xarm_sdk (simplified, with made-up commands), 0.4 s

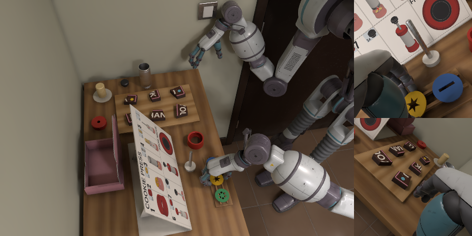R 404 -445 981, 0 0 -100, 100 0 0, 119, tips 21 -14 152, 30 130 154, 6 130 155. L 643 83 888, 0 0 -100, -96 27 0, 50, tips 21 -22 154, 30 -92 155, 6 -92 155. Base. Camera 1023 520 2022, -26 -55 -80, -90 43 0
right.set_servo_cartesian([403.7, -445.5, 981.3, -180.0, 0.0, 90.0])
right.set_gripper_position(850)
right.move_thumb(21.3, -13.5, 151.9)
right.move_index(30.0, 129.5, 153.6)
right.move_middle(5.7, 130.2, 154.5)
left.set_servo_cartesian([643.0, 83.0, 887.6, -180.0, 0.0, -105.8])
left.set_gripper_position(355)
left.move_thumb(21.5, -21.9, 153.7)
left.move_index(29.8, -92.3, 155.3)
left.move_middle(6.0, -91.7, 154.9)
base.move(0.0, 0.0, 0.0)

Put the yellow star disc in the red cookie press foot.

right.set_servo_cartesian([403.5, -445.3, 981.3, -180.0, 0.0, 90.0])
left.set_servo_cartesian([642.7, 83.2, 887.3, -180.0, 0.0, -105.7])
left.set_gripper_position(242)
left.move_thumb(22.4, -30.0, 152.5)
left.move_index(29.8, -87.1, 154.1)
left.move_middle(6.0, -90.7, 154.4)
